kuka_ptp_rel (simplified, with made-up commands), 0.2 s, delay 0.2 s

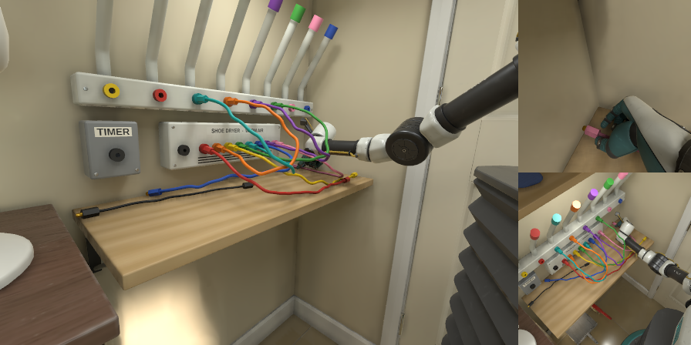R joints 45 33 44 -14 -50 110, 605 -666 795, 64 -12 -76, -23 -97 -4, 8, tips 14 30 125, 16 62 125, 6 44 75, -10 41 66, -21 39 60. Torso joints 255. Base. Camera 299 355 979, 43 -88 -20, -89 -45 3

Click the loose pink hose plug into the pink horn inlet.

PTP_REL {A1 -0.42, A2 0.39, A3 0.32, A4 1.34, A5 1.04, A6 -1.13}
GRIP(8.3)
SET_thumb({thumb_x 0.6, thumb_y 1.1, thumb_z -0.1})
